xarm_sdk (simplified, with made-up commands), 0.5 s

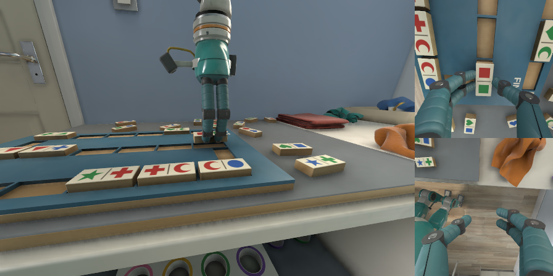R 335 -388 217, -1 0 -100, 37 -93 0, 44, tips 0 -31 146, 12 30 146, -12 30 147. L 443 30 58, 1 1 -100, 97 26 1, 25, tips 0 21 145, 12 -20 146, -12 -20 146. Base. Head 6 17. Camera 180 9 126, 95 10 -30, 10 -99 0
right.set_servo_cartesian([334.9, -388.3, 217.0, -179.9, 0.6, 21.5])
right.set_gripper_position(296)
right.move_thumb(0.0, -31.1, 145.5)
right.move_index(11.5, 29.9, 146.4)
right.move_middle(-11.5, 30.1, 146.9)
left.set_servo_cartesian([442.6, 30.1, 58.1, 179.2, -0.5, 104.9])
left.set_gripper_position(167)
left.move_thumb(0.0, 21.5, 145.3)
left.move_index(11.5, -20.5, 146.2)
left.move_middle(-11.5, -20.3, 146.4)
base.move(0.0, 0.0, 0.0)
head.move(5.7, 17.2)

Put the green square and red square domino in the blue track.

right.set_gripper_position(298)
right.move_thumb(0.0, -31.1, 145.6)
right.move_index(11.5, 30.4, 146.3)
right.move_middle(-11.5, 30.2, 146.8)
left.set_servo_cartesian([442.5, 30.1, 46.5, 179.2, -0.5, 104.9])
left.set_gripper_position(67)
left.move_thumb(0.0, 10.5, 141.7)
left.move_index(11.5, -12.2, 143.6)
left.move_middle(-11.5, -12.1, 143.9)
head.move(5.6, 17.3)
